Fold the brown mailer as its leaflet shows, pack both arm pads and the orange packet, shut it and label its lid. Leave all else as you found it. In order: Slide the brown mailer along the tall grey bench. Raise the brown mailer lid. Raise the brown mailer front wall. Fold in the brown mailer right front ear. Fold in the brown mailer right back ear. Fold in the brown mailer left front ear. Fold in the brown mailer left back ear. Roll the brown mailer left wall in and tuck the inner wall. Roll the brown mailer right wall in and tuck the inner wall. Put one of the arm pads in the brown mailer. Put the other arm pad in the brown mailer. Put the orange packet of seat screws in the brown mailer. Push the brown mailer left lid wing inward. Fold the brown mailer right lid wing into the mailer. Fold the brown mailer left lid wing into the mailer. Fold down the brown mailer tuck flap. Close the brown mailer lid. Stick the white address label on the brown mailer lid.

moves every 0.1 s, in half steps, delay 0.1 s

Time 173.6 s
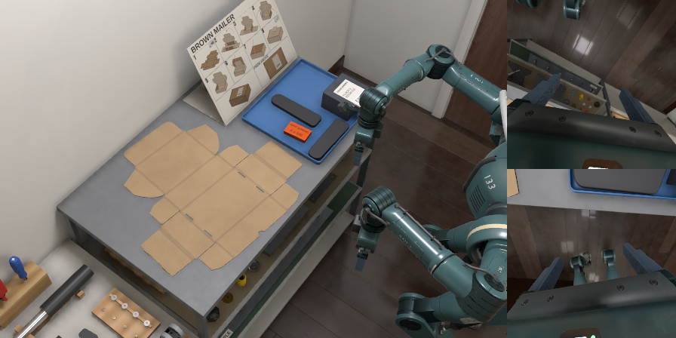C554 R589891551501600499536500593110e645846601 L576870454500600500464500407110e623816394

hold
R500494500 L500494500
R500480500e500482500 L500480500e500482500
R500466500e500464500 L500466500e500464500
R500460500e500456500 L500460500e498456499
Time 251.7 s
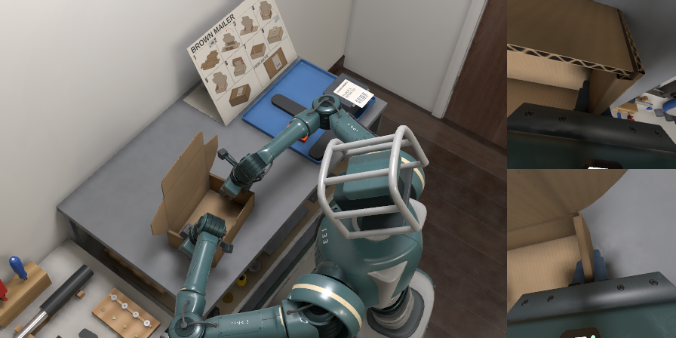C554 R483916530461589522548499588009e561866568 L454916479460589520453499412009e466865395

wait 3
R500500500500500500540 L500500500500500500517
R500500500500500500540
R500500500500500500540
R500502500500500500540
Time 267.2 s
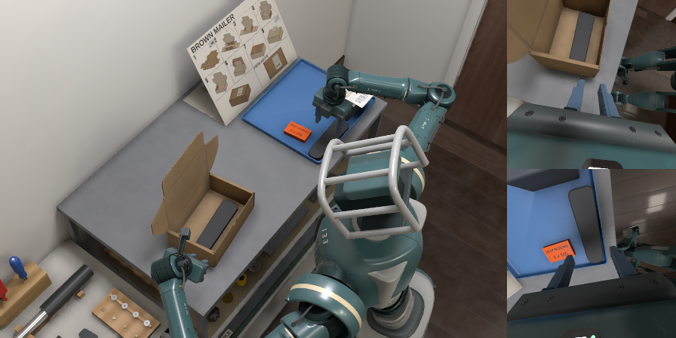C554 R567897579499600500580501440066e641850565 L468892457530579554588500452026e477862359

hold
hold
R487522510508500509500
R475546521513500519500
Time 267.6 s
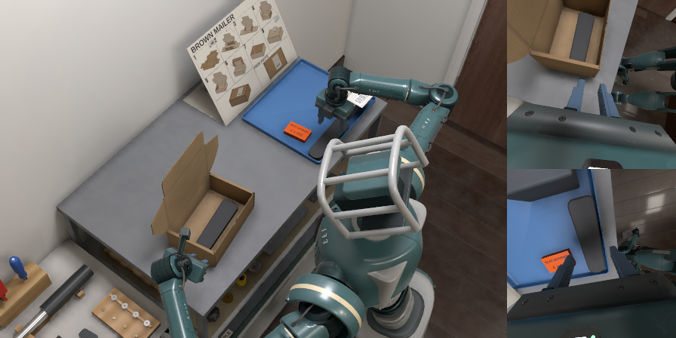C554 R569900582500600500579500439066e642850564 L468892457530579554588500452026e477862359

R475552521513500519500
R482544516511500514500
R490536510
R496526505
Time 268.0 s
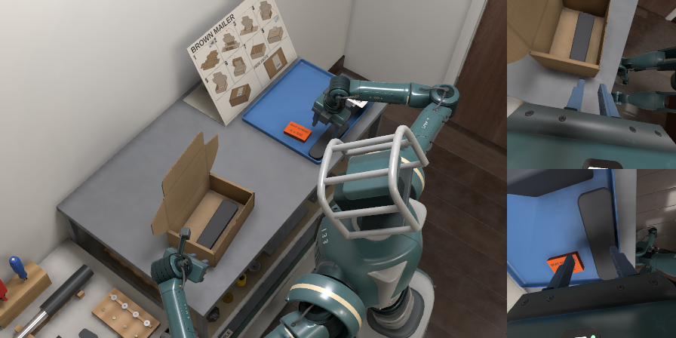C554 R564910585489599509578514439066e643849563 L468892457530579554588500452026e477862359

R495518503
R493512505
R488510508
R486510511
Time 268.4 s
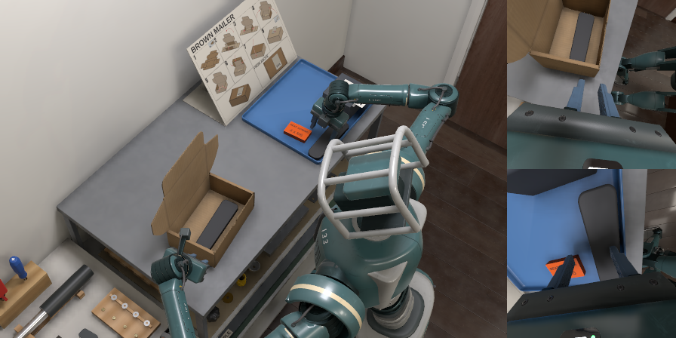C554 R563913586488599509578515439066e642849564 L468892457530579554588500452026e477862359

R486510511
R487508513
R488506511
R490500510
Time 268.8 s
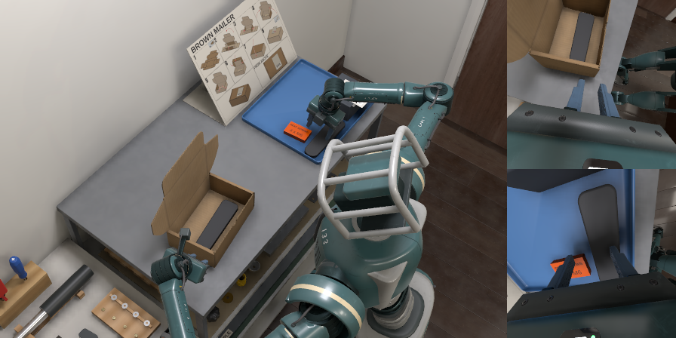C554 R561913588489599509578514439066e639850566 L468892457530579554588500452026e477862359

R499488504498500499500
R513476500497500495500
R532468495490500487500
R543470494485500480500
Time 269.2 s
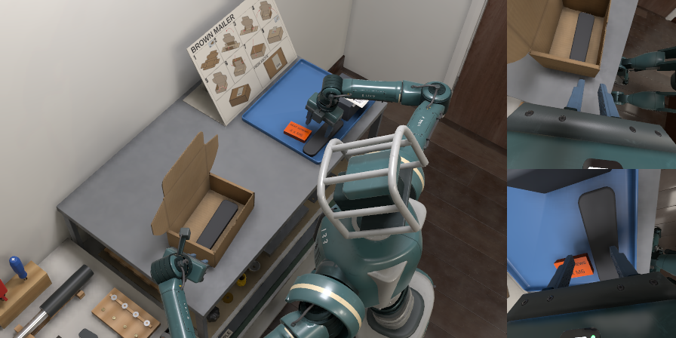C554 R561911590491599507578512439066e638850567 L468892457530579554588499452026e477862359

R532480495487500484500
hold
hold
hold
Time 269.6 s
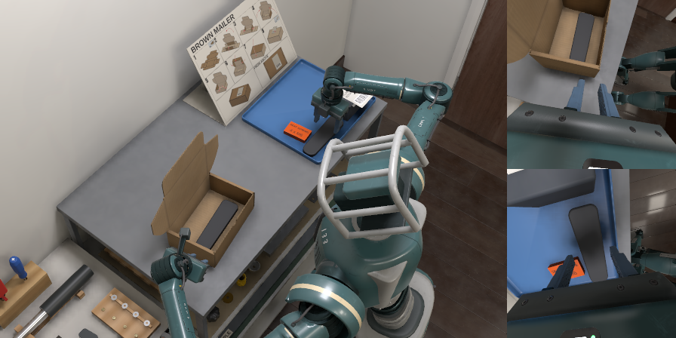C554 R567907589500600500579500439066e639850566 L468892457530579554588500452026e477862359

hold
hold
R502502501
hold
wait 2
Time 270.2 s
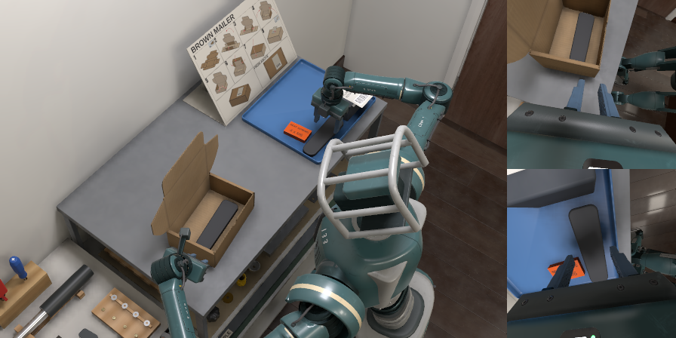C554 R567907589500600500579500439066e639850566 L468892457530579554588500452026e477862359

R500520500
R500540500
R500546500
R498538499
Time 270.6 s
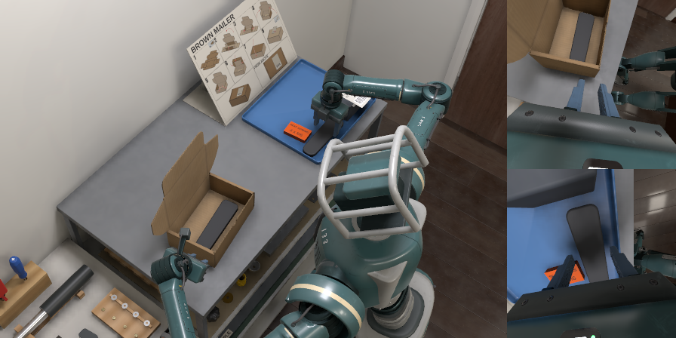C554 R567912589500600500579500439066e638850567 L468892457530579554588499452026e477862359

R500530500
R500524500
R500514500
hold
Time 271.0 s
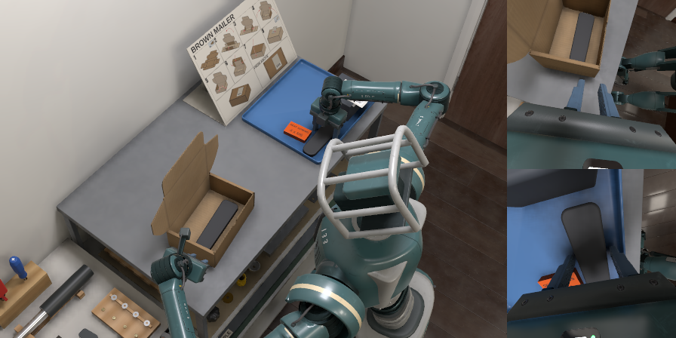C554 R567918589500600500579500439066e638850567 L468892457530579554588500452026e477862359

R500500500
hold
R500500500500500500493
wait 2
R500500500500500500493
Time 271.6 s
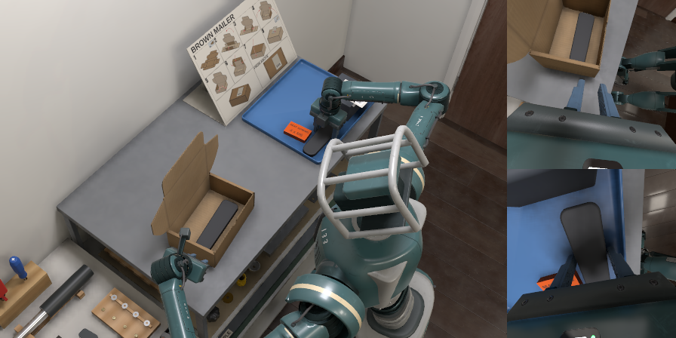C554 R567919589500600500579500438059e638850567 L468892457530579554588499452026e477862359

hold
R500500500500500500493
hold
hold
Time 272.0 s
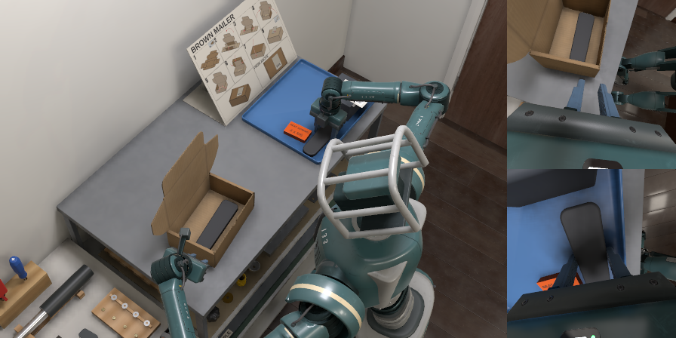C554 R567919589500600500579500438052e638850567 L468892457530579554588500452026e477862359

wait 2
R500472500
R500442500
R498420493
R492414488
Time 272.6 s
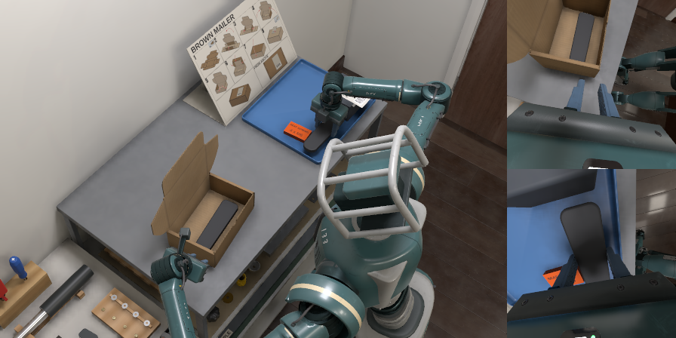C554 R567911589500600500579500438052e638850567 L468892457530579554588499452026e477862359

R478416477500498500500
R458426466500496500500
R427454454500494500500
R400480445500492500500
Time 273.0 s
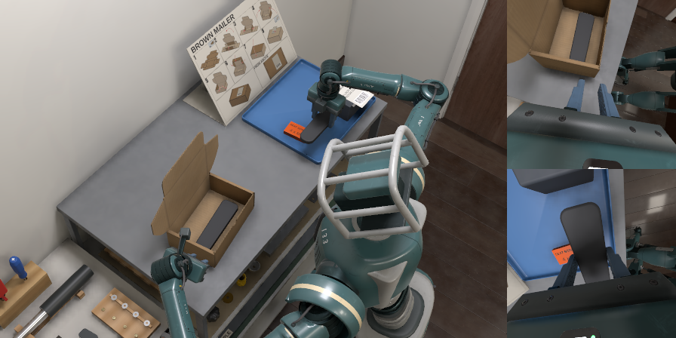C554 R560895583500600500580500440052e635850568 L468892457530579554588500452026e477862359

R386496441500492500500e392506541 Le500502500
R383498438500492500500
R383498438500492500500
R385502438500492500500
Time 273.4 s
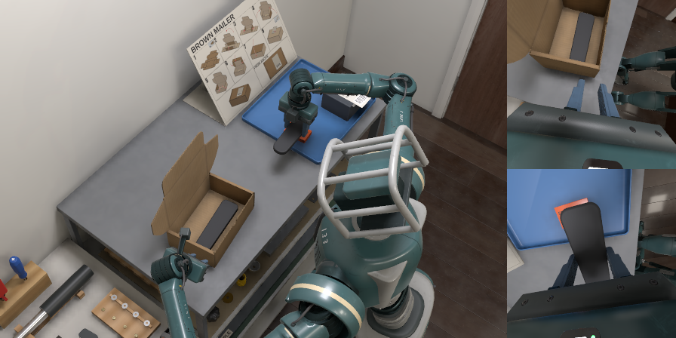C554 R537893570501600500583500445052e614852577 L468892457530579554588500452026e477862359

R387502437499490502500
R389500431500492503500
R402500418500494503500e386494485
R415500405502496501500
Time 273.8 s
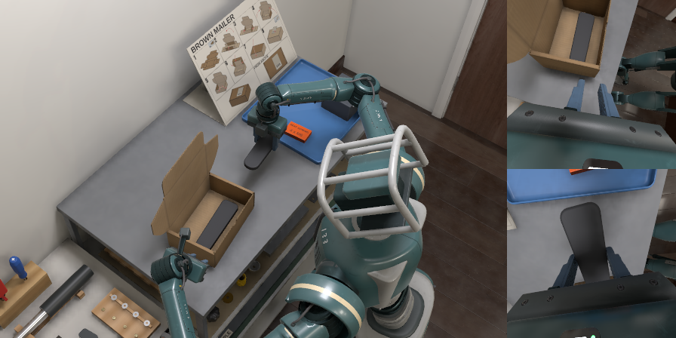C554 R514894557500600500586500450052e587853578 L468892457530579554588499452026e477862359

R426500394500496500500
R433502389
R436504392499498502500
R437504393
